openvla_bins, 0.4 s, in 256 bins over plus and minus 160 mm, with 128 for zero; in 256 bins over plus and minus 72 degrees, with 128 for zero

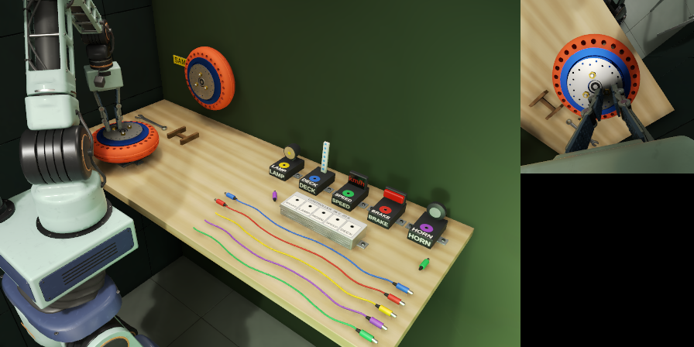R -459 -157 1369, -1 84 54, -90 23 -37, 21. Base. Camera 1621, 1 -84 -55

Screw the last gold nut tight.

128 128 128 129 53 80 39 128 128 128
